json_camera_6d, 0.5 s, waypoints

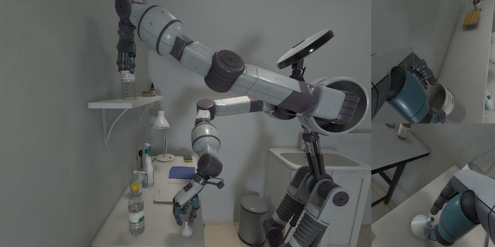R 0 409 742, -1 98 19, -95 5 -31, 13, tips 21 35 153, 23 81 155, 9 54 93. L -271 -252 825, 1 98 19, 62 15 -77, 55, tips 23 -19 153, 29 -95 154, 6 -95 154. Camera 1396, 0 -98 -19
{"right": {"position": [0.000, 0.409, 0.742], "rotation": [0.317, 0.180, -0.931, -0.949, 0.054, -0.312], "gripper": 0.013, "thumb": [0.021, 0.035, 0.153], "index": [0.023, 0.081, 0.155], "middle": [0.009, 0.054, 0.093]}, "left": {"position": [-0.271, -0.252, 0.825], "rotation": [0.784, -0.125, 0.608, 0.621, 0.147, -0.770], "gripper": 0.055, "thumb": [0.023, -0.019, 0.153], "index": [0.029, -0.095, 0.154], "middle": [0.006, -0.095, 0.154]}}

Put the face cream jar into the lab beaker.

{"right": {"position": [0.000, 0.409, 0.742], "rotation": [0.315, 0.182, -0.931, -0.949, 0.054, -0.311], "gripper": 0.012, "thumb": [0.021, 0.035, 0.153], "index": [0.023, 0.081, 0.154], "middle": [0.008, 0.054, 0.093]}, "left": {"position": [-0.272, -0.227, 0.830], "rotation": [0.779, -0.118, 0.616, 0.628, 0.151, -0.764], "gripper": 0.041, "thumb": [0.023, -0.034, 0.151], "index": [0.030, -0.086, 0.154], "middle": [0.006, -0.090, 0.153]}}
